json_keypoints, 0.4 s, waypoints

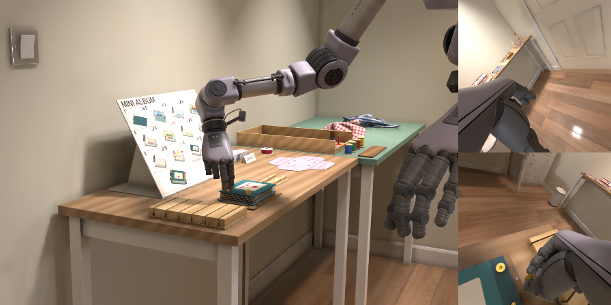R 396 -433 64, -19 -12 -98, 37 91 -18, 8, tips 14 32 125, 21 55 125, 5 55 125, -12 43 56, -28 40 51. L 593 425 239, 0 0 -100, -100 0 0, 96, tips 15 12 123, 26 -105 124, 5 -106 125, -16 -106 122, -40 -102 103. Base. Camera 1124 891 439, -47 -86 -19, -88 48 1
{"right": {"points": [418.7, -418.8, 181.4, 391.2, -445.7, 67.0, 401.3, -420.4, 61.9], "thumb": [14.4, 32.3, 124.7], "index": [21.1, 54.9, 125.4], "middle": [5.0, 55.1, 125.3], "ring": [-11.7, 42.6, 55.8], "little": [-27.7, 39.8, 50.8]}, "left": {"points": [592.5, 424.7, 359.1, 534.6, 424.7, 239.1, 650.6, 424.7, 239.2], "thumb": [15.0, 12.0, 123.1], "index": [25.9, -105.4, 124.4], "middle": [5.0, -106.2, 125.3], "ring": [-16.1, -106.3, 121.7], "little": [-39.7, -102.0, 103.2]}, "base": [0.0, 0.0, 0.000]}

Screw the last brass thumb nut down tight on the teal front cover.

{"right": {"points": [396.8, -469.4, 186.1, 392.9, -476.8, 66.0, 391.2, -456.8, 66.5], "thumb": [16.3, 42.7, 122.1], "index": [21.1, 49.0, 123.4], "middle": [5.0, 50.5, 124.0], "ring": [-11.6, 42.6, 55.7], "little": [-27.3, 39.1, 51.3]}, "left": {"points": [593.0, 424.9, 359.2, 535.0, 424.9, 239.2, 651.0, 424.9, 239.2]}, "base": [0.0, -0.3, 0.000]}
